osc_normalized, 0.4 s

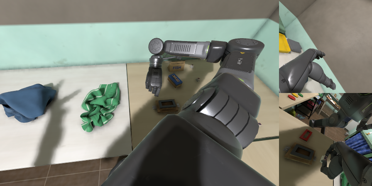R 249 -388 912, -1 1 -100, -63 78 2, 5, tips 18 32 106, 19 60 108, 7 45 63, -10 43 56, -22 42 51. L 398 267 1281, 40 -91 8, -91 -40 -11, 96, tips 15 12 123, 21 -106 124, 4 -106 125, -13 -107 122, -28 -104 102. Base. Head -46 52. Camera 56 -55 1393, 41 -45 -80, -72 -70 2

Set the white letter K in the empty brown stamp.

[-0.260, -0.058, -0.226, 0.006, -0.002, 0.261, 1.00, 0.000, 0.000, 0.000, 0.000, 0.000, 0.000, 0.000, 0.000, 0.000, 0.000, 0.000, 0.000, 0.000, 0.000, 0.000, -0.002, 0.001, 0.000, 0.000, 0.000, 0.000, -1.00, 0.000, 0.000, 0.000, 0.000, 0.000, 0.000, 0.000, 0.000, 0.000, 0.000, 0.000, 0.000, 0.000, 0.000, 0.000, 0.000, 0.000, 0.000, 0.000, 0.000]
